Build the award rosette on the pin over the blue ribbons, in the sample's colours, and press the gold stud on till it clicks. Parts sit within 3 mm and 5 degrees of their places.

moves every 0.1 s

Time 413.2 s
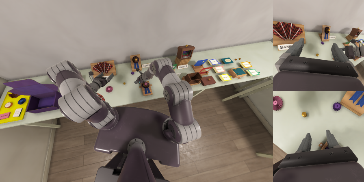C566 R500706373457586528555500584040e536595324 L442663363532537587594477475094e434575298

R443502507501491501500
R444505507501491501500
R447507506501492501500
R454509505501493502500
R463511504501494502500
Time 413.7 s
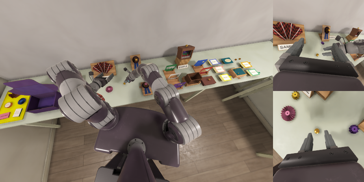C566 R473710376452585522542500591041e521606323 L442663363532537587594477475094e435575298

R475511503501495501500
R485508502501497501500
R494504501
R499501500
hold
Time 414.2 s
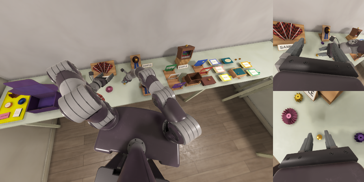C566 R467714377450584521539500592041e518614322 L442663363532537587594477475094e435575298

hold
hold
R500509498
R500519498
R500524498
R501522499
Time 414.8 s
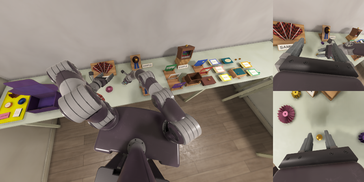C566 R467719377450584521539500592041e518622322 L442663363532537587594477475094e435575298

R501518499
R501512499
R501506498
hold
hold
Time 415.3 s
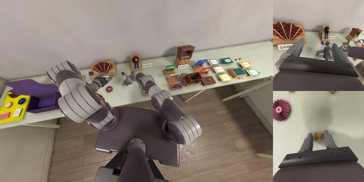C566 R467726376450584521539500592041e519629320 L442663363532537587594477475094e434575298

hold
R501499499500500500474
hold
hold
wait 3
R500487499
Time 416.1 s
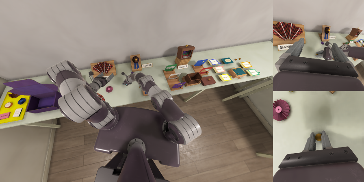C566 R467726376450584521539500592024e519629320 L442663363532537587594477475094e434575298

R501474499500501500500
R507462498500503500500
R515456497499504500500
R527458495499505500500
R539466493499506499500
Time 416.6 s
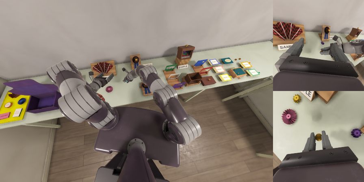C566 R472709376451584524544500590024e520606323 L442663363532537587594476475094e435575298

R548477491499506499500
R551486491499505500500
R553492491500505500500e528479503 Le500500499
R555495491500506499500
R554498492500506499500
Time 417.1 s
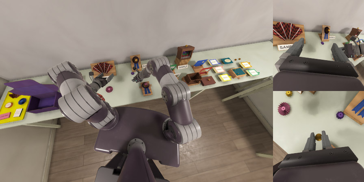C566 R498702373454584529553500585024e534593324 L442663363532537587594477475094e434576298

R554500491500506500500
R552502492500506500500
R548506493500506500500
R539512493
R529515495500503500500
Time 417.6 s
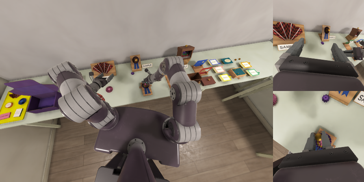C566 R522705370457584533561500579024e549592324 L442663363532537587594477475094e434576298

R517515497
R508513498
hold
R501501499
R500499499
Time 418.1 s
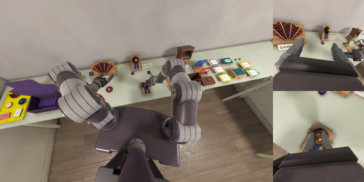C566 R527710369458584534562500578024e553597324 L442664363532537587594477475094e434576298

hold
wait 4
R500500499
R500502499
R500503499
R501503499
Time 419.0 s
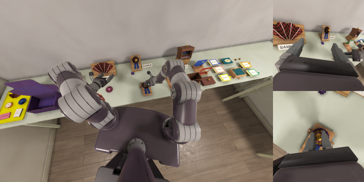C566 R526711369458584534562500578024e552598324 L442664363532537587594477475094e434576298

R501503499
R501503498
R500503498
R500503499
hold
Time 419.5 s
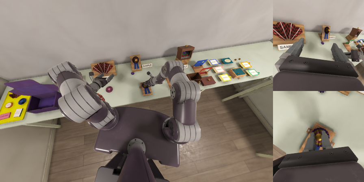C566 R526713369458584534562500578024e552600325 L442664363532537587594477475094e434576298

hold
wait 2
R501500499500500500510
hold
hold
R500498499
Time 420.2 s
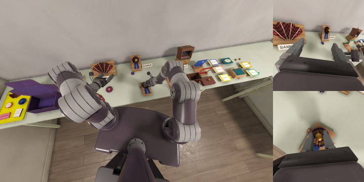C566 R526714369458584534562500578034e552600325 L442664363532537587594477475094e434576298

hold
hold
hold
R500495500
R499491500
R498489500
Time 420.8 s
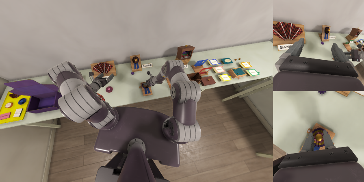C566 R526712369458584534562500578034e552598324 L442664363532537587594477475094e434576298

R498489500
hold
R500497500
hold
R501499500500500500466
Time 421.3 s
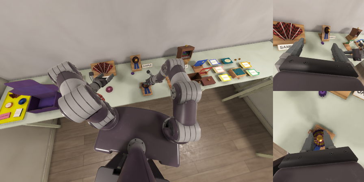C566 R525709370458584534562500578034e551596324 L442664363532537587594477475094e434576298

R501499499
hold
hold
hold
R501501499
R501504499
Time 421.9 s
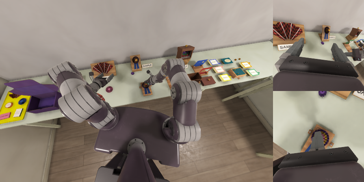C566 R525709370458584534562500578000e552596324 L442664363532537587594477475094e434576298

R500505499
R500505499
R500507499
R500509499
hold
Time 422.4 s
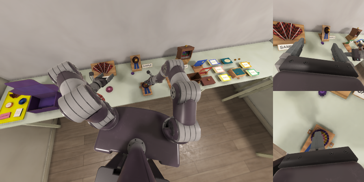C566 R525710371457584534562500578000e552598326 L442663363532537587594477475094e434576299

hold
hold
R500511498
R500512498
R500514498
R500516498
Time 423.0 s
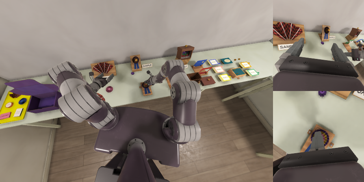C566 R526711371457583535562499578000e552598326 L442663363532537587594477475094e434576299

hold
hold
R500515499
hold
R500514499
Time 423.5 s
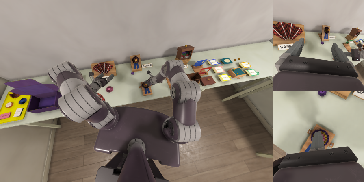C566 R526711371457583535562499578000e552598326 L442663363532537587594477475094e434576300

R500504499
R501492498
R504475495
R510459491500500500540
R517458484500500500540
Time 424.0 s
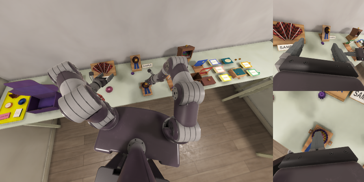C566 R527702368458584534563500578000e553588321 L442664362532537587594476475094e434576297

R523463480500500500540
R524470480500500500540
R521476483499499500540
R516483486499499500526
R512488489
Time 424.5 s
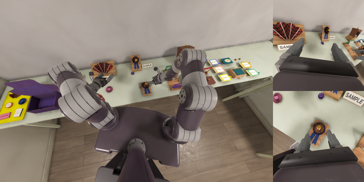C566 R538687360458584534562500578060e560574315 L442663363532537587594477475094e434576298

R507494493
hold
hold
R500499499
hold
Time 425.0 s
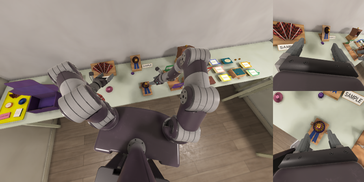C566 R539686359458584533562500578060e562572314 L442663363532537587594477475094e434576298

hold
hold
hold
hold
hold
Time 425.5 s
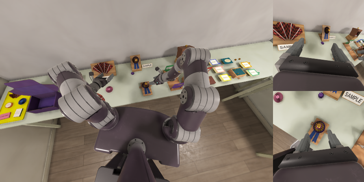C566 R539685359458584533562500578060e561572314 L442663363532537587594477475094e434576298

hold
hold
hold
hold
hold
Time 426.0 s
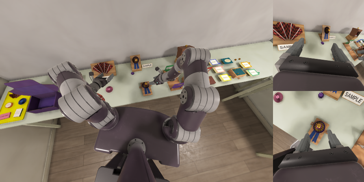C566 R539685359458584533562500578060e561572314 L442663363532537587594477475094e434576298

done
